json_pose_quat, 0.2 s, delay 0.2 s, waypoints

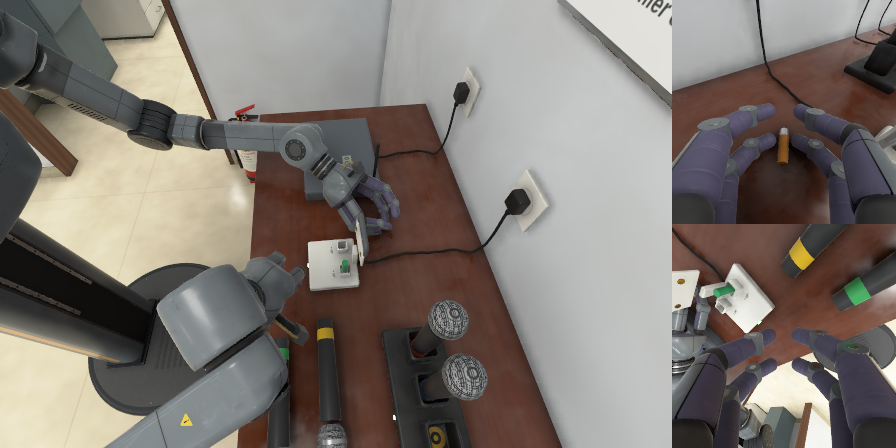R 566 -165 975, 8 42 -90, -63 -68 -37, 18, tips 22 -19 176, 22 19 176, -22 19 176, -22 -19 176. L 809 18 895, 70 -53 -49, -60 -80 0, 21, tips 22 20 176, 22 -20 176, -22 -20 176, -22 20 176. Camera 661 -380 1517, 4 54 -84, 100 -9 -1
{"right": {"position": [0.566, -0.165, 0.975], "rotation": [0.218, -0.916, 0.336, 0.038], "gripper": 0.018, "thumb": [0.022, -0.019, 0.176], "index": [0.022, 0.019, 0.176], "middle": [-0.022, 0.019, 0.176], "ring": [-0.022, -0.019, 0.176]}, "left": {"position": [0.809, 0.018, 0.895], "rotation": [0.162, 0.818, -0.272, 0.480], "gripper": 0.021, "thumb": [0.022, 0.020, 0.176], "index": [0.022, -0.020, 0.176], "middle": [-0.022, -0.020, 0.176], "ring": [-0.022, 0.020, 0.176]}}

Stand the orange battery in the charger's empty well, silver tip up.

{"right": {"position": [0.566, -0.166, 0.974], "rotation": [0.216, -0.917, 0.335, 0.036], "thumb": [0.022, -0.020, 0.176], "ring": [-0.022, -0.020, 0.176]}, "left": {"position": [0.809, 0.018, 0.891], "rotation": [0.158, 0.820, -0.266, 0.481], "gripper": 0.022, "index": [0.022, -0.020, 0.175]}}
